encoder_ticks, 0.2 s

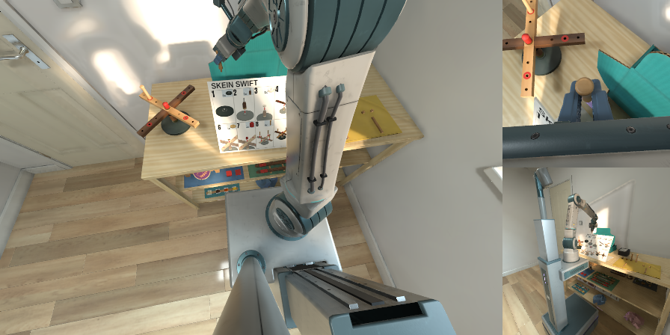R joints -29 14 -23 106 54 41 100, 594 184 306, 42 51 -75, 78 -62 1, 12. Torso joints 498. Base. Head -7 65. Camera -16 143 687, 41 -5 -91, -12 -99 0
1720,2206,1783,3254,2657,2519,3191,12,498,0,0,2048,1968,2791

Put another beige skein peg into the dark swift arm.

1677,2231,1825,3230,2656,2509,3198,0,498,0,0,2048,1968,2791
